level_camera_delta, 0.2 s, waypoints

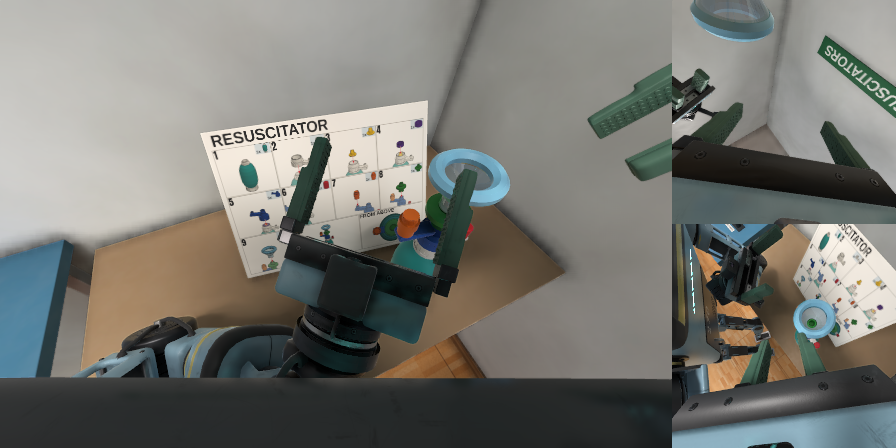R 209 109 155, -59 80 3, 4 -1 100, 37. L 43 145 162, 30 -53 79, -93 1 35, 110. Base. Camera 542, 0 81 59, 100 0 0

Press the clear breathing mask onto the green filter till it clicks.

done
